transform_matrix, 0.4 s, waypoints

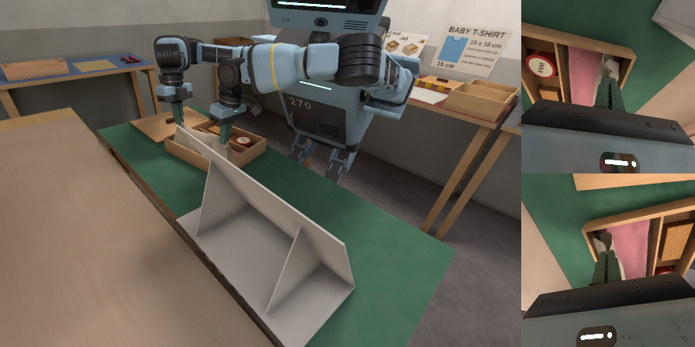R 487 -322 893, 9 14 -99, -100 0 -9, 2. L 484 -112 892, 9 -14 -99, 100 1 9, 3. Base. Camera 1010 393 1286, -67 -46 -58, -59 80 5
right matrix: 0.014 -0.996 0.087 0.487 -0.990 -0.002 0.138 -0.322 -0.137 -0.088 -0.987 0.893; gripper: 0.002
left matrix: 0.006 0.996 0.085 0.484 0.990 0.006 -0.141 -0.112 -0.141 0.086 -0.986 0.892; gripper: 0.003
base: 0.000 0.000 0.000

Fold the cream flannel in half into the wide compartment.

right matrix: 0.029 -0.982 0.186 0.439 -0.990 -0.003 0.141 -0.324 -0.138 -0.188 -0.972 0.854
left matrix: 0.022 0.982 0.189 0.437 0.990 0.005 -0.143 -0.109 -0.141 0.190 -0.972 0.854; gripper: 0.002
